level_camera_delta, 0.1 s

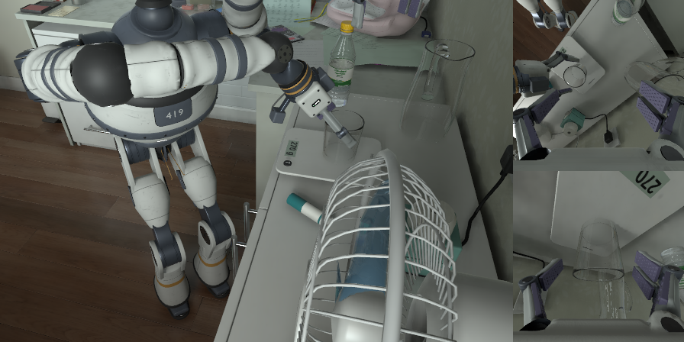R 170 452 669, 62 77 18, -28 0 96, 110. L 240 261 742, 0 100 0, 86 0 51, 120. Camera 1348, 0 65 76, 100 0 0

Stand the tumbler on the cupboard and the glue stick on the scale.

R513520503500500500498 L500500500
